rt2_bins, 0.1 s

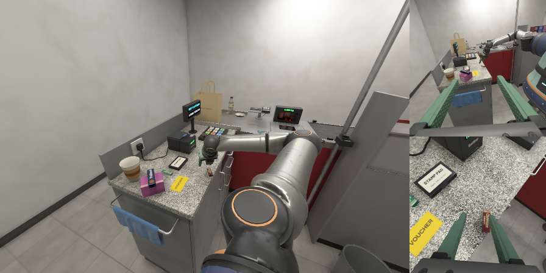R 294 -622 75, 31 -44 -84, -82 -57 0, 46. L 427 90 312, -14 -98 -17, -99 14 -2, 80. Camera 75 -85 529, 34 -82 -45, -92 -38 0

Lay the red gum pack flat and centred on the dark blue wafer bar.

0 124 123 121 127 128 127 107 128 128 128 128 128 128 0
